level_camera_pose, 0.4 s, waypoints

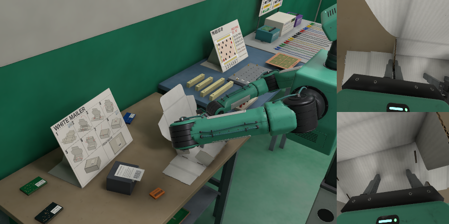R 302 1136 1587, -7 100 5, 56 0 83, 75. L 180 1093 1459, -34 91 23, 56 0 83, 4. Base. Camera 1152, 5 52 85, 100 -9 0
R575784647493600505556500583075 L545773615466591523556500583004 B500500500

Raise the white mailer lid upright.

R575785647493600505557500582075 L546784615471593522558499582004
